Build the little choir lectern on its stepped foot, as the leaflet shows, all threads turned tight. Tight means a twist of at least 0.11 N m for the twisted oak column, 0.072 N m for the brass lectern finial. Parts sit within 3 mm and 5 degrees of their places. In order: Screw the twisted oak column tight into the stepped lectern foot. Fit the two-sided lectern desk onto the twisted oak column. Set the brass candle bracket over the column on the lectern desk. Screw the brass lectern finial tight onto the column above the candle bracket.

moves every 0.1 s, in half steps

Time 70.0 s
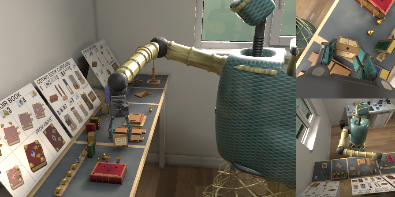C522 R468657530504593465401500487058e513590661

R507444536502510498500
R510444551504518498500
R512448569506524498500e541452555
R515456585506524498500e548460566
R514468597504524498500e554466576
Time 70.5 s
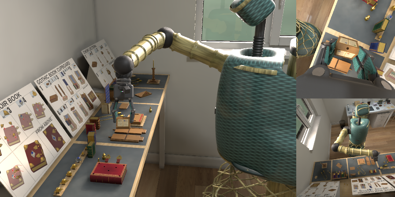C522 R471644548499595468400501506058e522579674

R517476605504526498500e561468579
R519482607504526498500e565474579
R517482609506524498500e567478577
R517482609506524498500e568480575
R517482609504526498500e574482574
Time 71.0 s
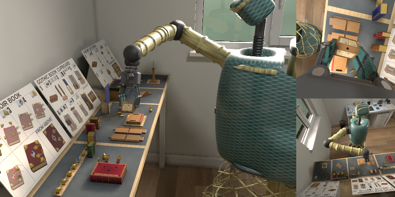C522 R476638577492596472405501530058e540572695

R517482609504526498500e576486570
R517484609504526500500e580488566
R517482609502526500500e581492564
R517482607502526500500e583494561
R517482609502526500500e583496555
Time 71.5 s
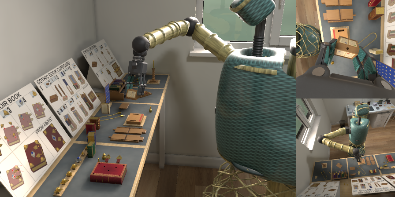C522 R481633607486596476415501552058e562570714

R517484609502526500500e585500553
R517482607502524500500e584502549
R517482607502524500500e584506545
R517482609502526502500e586510541
R517480609502526502500e585512539
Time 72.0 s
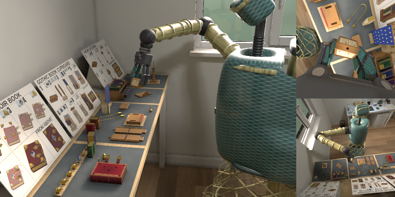C522 R486628636479596481430499571058e586571727

R515480607500526502500e581516535
R515482609500526502500e581516531
R515482609500526502500e579518528
R517480609498526502500e578518524
R517482607498526502500e574520520
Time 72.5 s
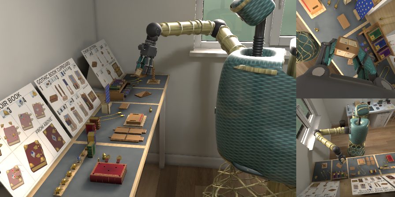C522 R490623666473595485449499586058e608577735

R517480607498526502500e570522518
R515480607498526502500e568522517
R515480607498526504500e561524513
R515482607498526504500
R517480607498526504500
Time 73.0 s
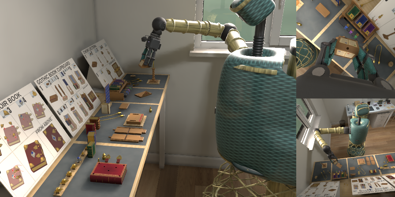C522 R495618695467594489471501596058e626583739

R517480609498526504500
R517482607496524504500e547524506
R515480607496524504500e539524505
R515482607496526504500e534520503
R517484607497526506500e536522503
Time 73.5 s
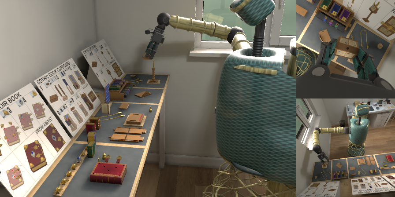C522 R500613725461592494494504600058e638589741

R516488603497524506500
R514500593497524506500
R510512577496522504500
R509518557496518504500
R505522542496514504500
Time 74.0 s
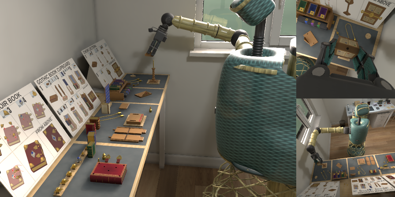C522 R503615747456590498513509599058e646593741

R504522524498510504500
R501518508500506502500
R500508498
hold
R500500498
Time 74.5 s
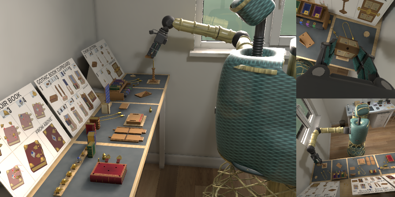C522 R504619749454589499517509598058e648595741

hold
hold
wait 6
R500496498
hold
hold
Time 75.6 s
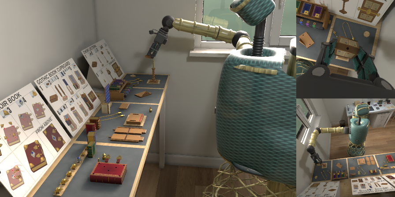C522 R504619749455589499517509598058e648595741

hold
R506500496
R512502495
R518502497
R520504496
R520506494500500502500
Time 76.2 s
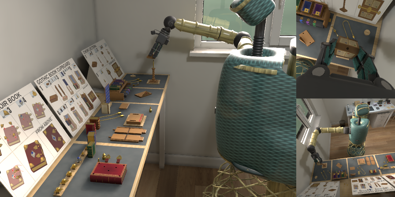C522 R507620748454589499517509598058e651597741

R520508494
R516506497
R508504497
hold
hold
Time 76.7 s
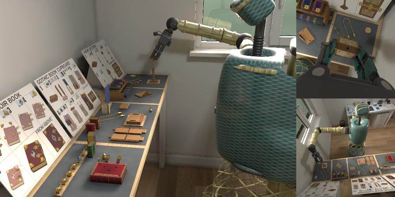C522 R510621748454589499516509598058e654599741

hold
R500502498
R500506498
R500510498
R502508500
R504506500
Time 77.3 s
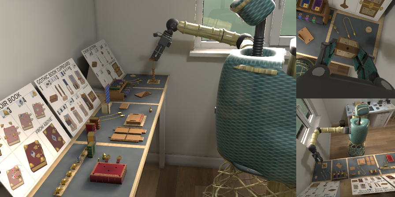C522 R510623748454589499516509598058e655600741

R504506500
R502508500
R500506500502500498500
R498504498504500496500
R496504496505500492500
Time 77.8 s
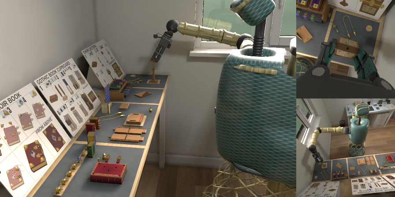C522 R511625748455589500517508598058e655600741

R496504494505500490500
R496504494507500489500
R496506496507500491500
R496506496505500492500
R496508496503500494500
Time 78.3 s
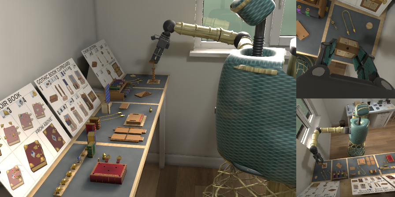C522 R510627747463593505517501599058e650597741

R498508496504500498500
R500508496e500512502
R502508498e500512502
R500512500
R500510498
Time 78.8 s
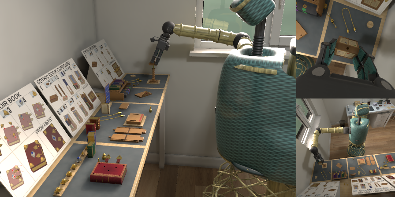C522 R509630747464593507517500599058e649598741

R500510498
R500508498
R500510498
R500510498
R500510498
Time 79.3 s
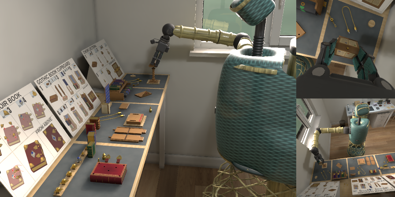C522 R509633747464593507517500599058e650599741

R500510498
R500510498
R500508498
R500506498
R500506498
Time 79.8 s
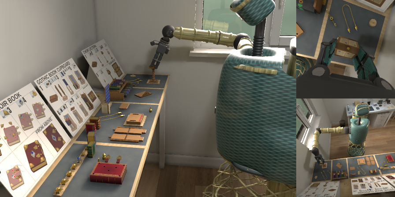C522 R509636747464593507517500599058e650599741

R500504498
hold
hold
R500500498500500500512
hold
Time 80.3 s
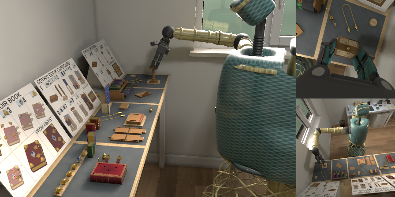C522 R509637747464593507517500599061e650600741

hold
hold
R500498500
hold
hold
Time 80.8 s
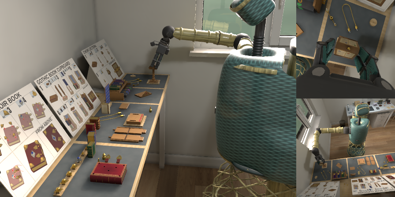C522 R509637747464593506517500599070e650600741

R502488498
R502476498
R502460496
R500448494498506498500
R491438491494534500500
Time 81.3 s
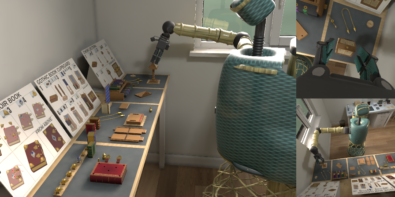C522 R509627746464593507522501598070e650597741

R481438486490564501500
R466450481486580505500e454464498
R454466478487584507500e444462497
R444488475487586509500e433462495
R435502471485586511500
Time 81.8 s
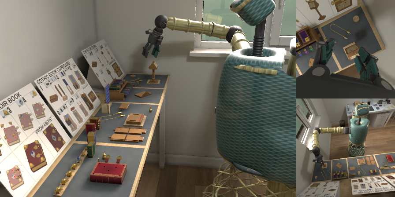C522 R498618741470593522582514555070e636587740

R429522470481586510500
R429538470475588508500e411474489
R433550471468590505500e409484487
R442558475466590499500e413492487
R454562480465588495500e421502488
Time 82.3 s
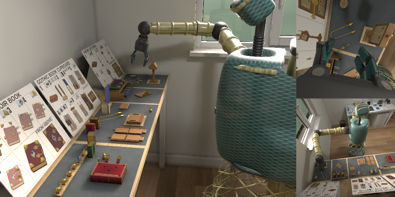C522 R481631734485597517594519471070e612581737

R466568483467584491500e431510490
R479566488471574490500e447514492
R487556493477562490500e459516495
R494540497485546491500
R498528496493530493500
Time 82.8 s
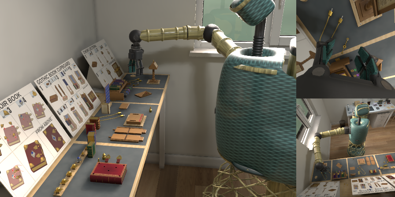C522 R476646732499600501562501422070e598584735

R500516496498518496500
hold
hold
hold
hold
R500508498500500500460
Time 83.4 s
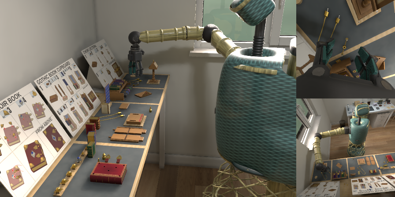C522 R476647732500600500558500418070e597584735

R500520498500500500460
R498532498500500500460
R498538500500498500471e498520504
R498544498
R500548498
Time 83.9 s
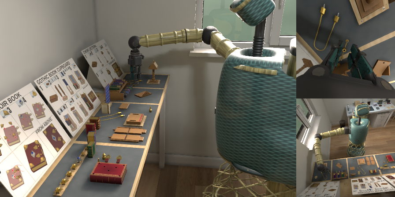C522 R476656732500600500559500419025e596587736

R500542498
R500532498
R500520498
R500512498
hold
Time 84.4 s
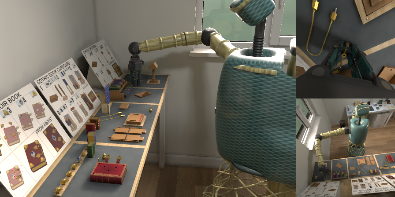C522 R476664732500600500559500419025e596589736

hold
hold
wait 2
R500500500500500500483
hold
hold
